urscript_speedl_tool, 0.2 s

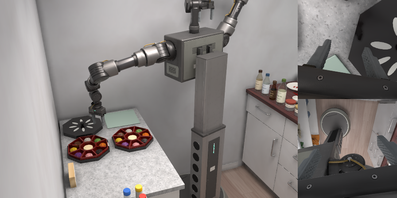R 391 398 2201, 0 100 1, 82 0 57, 110. L -375 1000 1803, 0 100 0, -88 0 47, 62. Base. Camera 1936, -1 42 91, 100 3 0

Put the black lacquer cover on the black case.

speedl(in_tool([0.000, 0.000, 0.000, 0.00, 0.00, 0.00]), a=5) # right
rq_move(0) # right
speedl(in_tool([0.012, 0.250, -0.007, 0.00, 0.00, 0.00]), a=5) # left
rq_move(112) # left
set_base([0.000, 0.000, 0.00])
